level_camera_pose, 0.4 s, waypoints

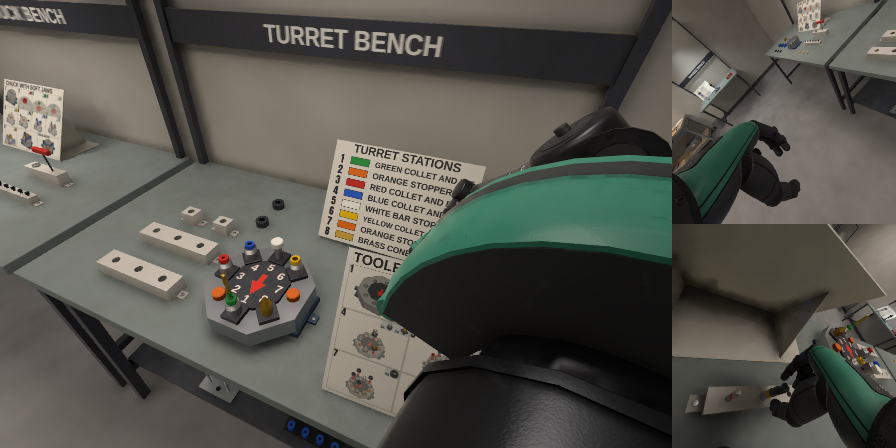R 217 581 516, 0 100 0, -81 0 -59, 18, tips 15 24 124, 15 70 126, 7 43 74, -10 40 66, -21 39 60. L -607 231 -119, 0 100 -1, 79 -1 -62, 43, tips 15 -17 125, 24 -76 125, 6 -76 125, -10 -41 66, -22 -39 59. Base. Head -51 38. Camera 679, 0 62 79, 100 0 0
R554645379500600500419500441018t500500500i500500500m500500500r500500500l500500500 L348558220500600499579499438043t500500500i500500500m500500500r500500500l500500500 B500500500 E500500

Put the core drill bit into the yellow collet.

R554645379500600500419500441006t500508500i501488500l500501500 Ll501500500
